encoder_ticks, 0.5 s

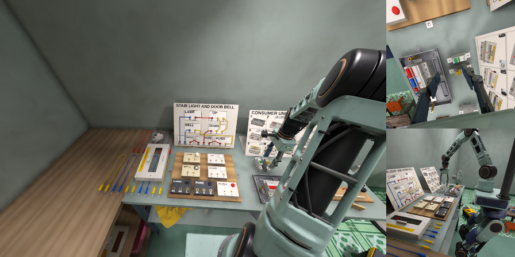R joints 33 30 2 104 -2 45 -121, 444 -254 117, 0 0 -100, 100 1 0, 62. Torso joints 351. Base. Camera 5 139 696, 76 4 -65, 5 -100 0
2427,2394,2075,3234,2026,2563,676,62,351,0,0,2048

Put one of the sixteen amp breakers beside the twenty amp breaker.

2395,2432,2082,3198,2021,2558,708,66,351,0,0,2048
